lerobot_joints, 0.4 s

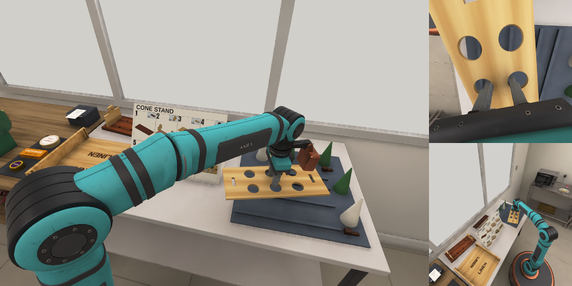R joints 38 3 97 0 79 35, 553 -390 133, 0 -1 -100, 96 30 0, 33. Camera -16 -319 700, 77 18 -61, 24 -97 1
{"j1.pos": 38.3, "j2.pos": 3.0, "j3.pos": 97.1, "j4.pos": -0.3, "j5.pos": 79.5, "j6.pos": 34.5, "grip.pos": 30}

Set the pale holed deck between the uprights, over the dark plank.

{"j1.pos": 31.0, "j2.pos": 1.5, "j3.pos": 88.8, "j4.pos": 0.4, "j5.pos": 89.5, "j6.pos": 44.8, "grip.pos": 19}
